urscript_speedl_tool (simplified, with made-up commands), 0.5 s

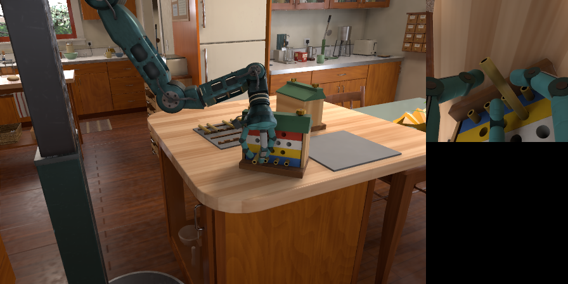R 131 389 865, 0 100 -1, -9 1 100, 37, tips 0 -26 152, 23 13 152, -24 14 152. Base. Camera 1377, -1 37 93, 100 3 0

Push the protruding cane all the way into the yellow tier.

speedl(in_tool([0.067, -0.105, 0.033, -0.82, -0.47, -0.01]), a=5)
rq_move(194)
set_thumb([0.000, 0.000, 0.000])
set_index([0.000, 0.000, 0.000])
set_middle([0.003, -0.001, 0.000])
set_base([0.000, 0.000, 0.000])
